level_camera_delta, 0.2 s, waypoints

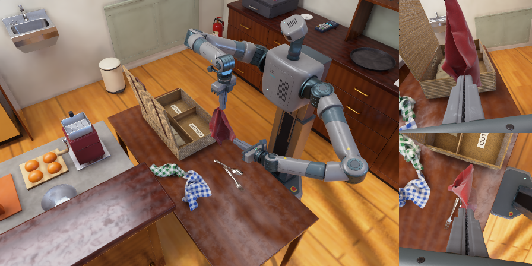R 106 985 1152, 0 100 0, 74 0 67, 2. L 180 1149 1061, -56 27 78, 81 0 58, 2. Base. Camera 1403, -1 71 70, 100 1 0

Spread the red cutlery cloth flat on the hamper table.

R500507502500522500498 L507488484491501494498 B500500500
